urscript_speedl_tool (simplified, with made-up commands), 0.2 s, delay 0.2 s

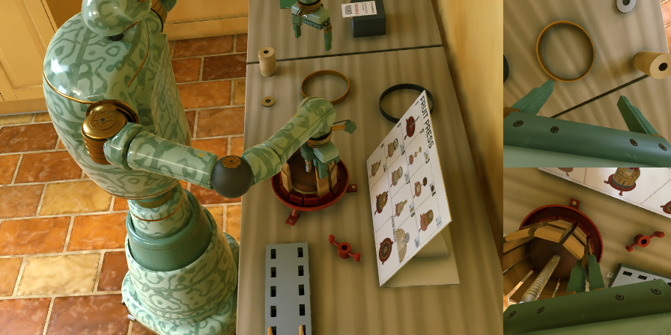R 1 1337 1166, 0 100 0, 48 0 -88, 7. L 12 1337 1714, 0 100 0, -74 0 67, 110. Base. Camera 1489, -10 74 67, 99 13 0

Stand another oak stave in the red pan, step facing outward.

right: speedl(in_tool([-0.001, -0.002, 0.001, 0.00, 0.00, 0.00]), a=5)
right: rq_move(255)
left: speedl(in_tool([0.000, 0.000, 0.000, 0.00, 0.00, 0.00]), a=5)
left: rq_move(0)
set_base([0.000, 0.000, 0.00])
